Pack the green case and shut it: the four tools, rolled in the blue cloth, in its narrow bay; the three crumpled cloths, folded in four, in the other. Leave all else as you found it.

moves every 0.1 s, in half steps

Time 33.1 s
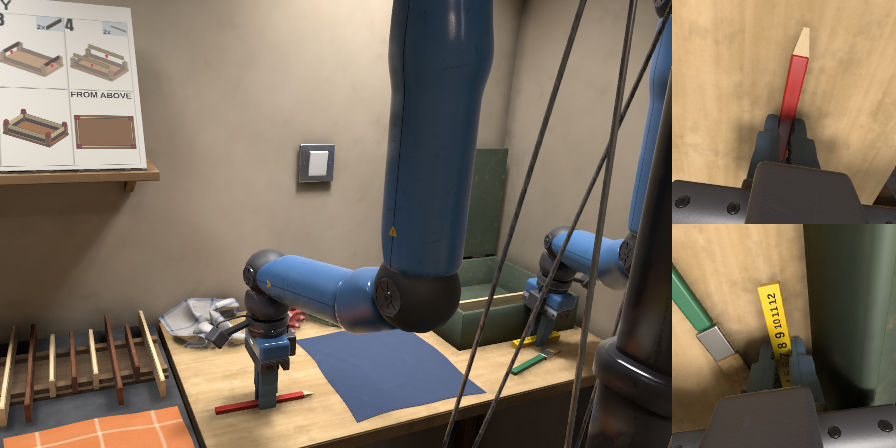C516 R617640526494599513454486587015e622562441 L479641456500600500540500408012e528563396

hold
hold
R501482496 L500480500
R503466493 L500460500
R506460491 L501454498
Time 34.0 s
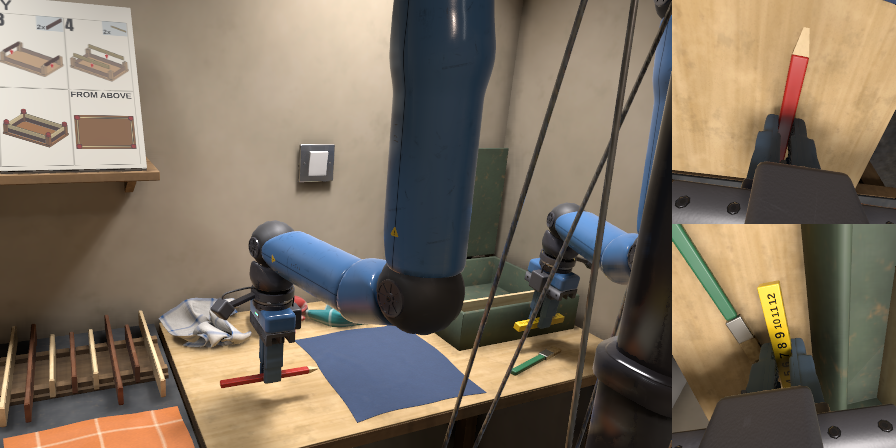C516 R615627521495599512455487588015e622562435 L481630459500600500540500408012e528563395

R459454473494502500500 L522488537
R438474471494502498500 L523488535500498500500
R418492469496502499500 L521486534
R410498471496502500500 L521486534
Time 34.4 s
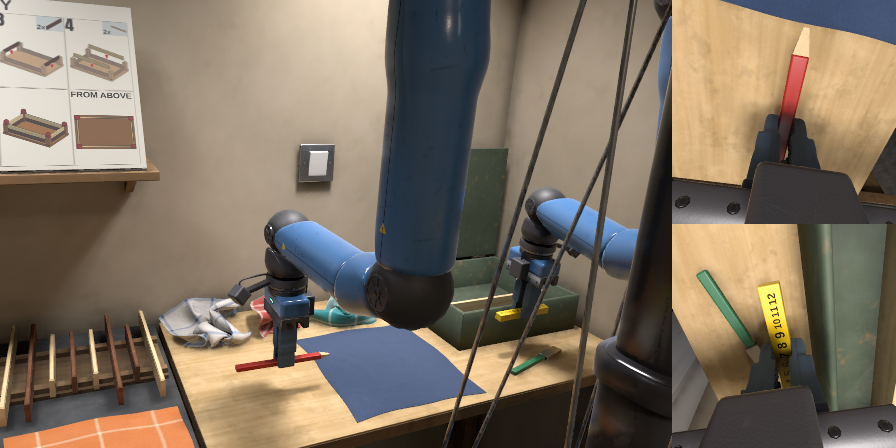C516 R601620515497600509456491590015e626561433 L486627467500600500541500409012e526563398

R408500472496500500500 L521488534501498498500
R406500471496500500500 L520488536
R407502469496502500500 L519488533
R408502472494502500500 L512492520
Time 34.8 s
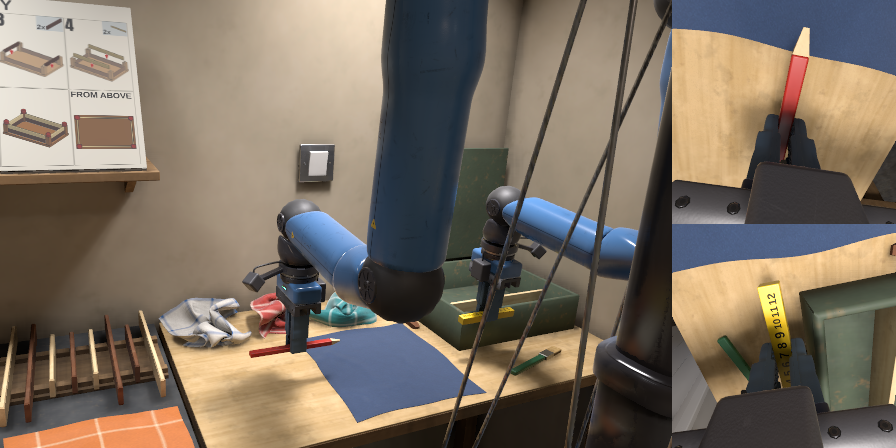C516 R581620508498600506457494590015e627562439 L491624475500600500541500409012e524563402

R406502475
R407508491496500499500
R407518506
R406522514497500501500 L500500500
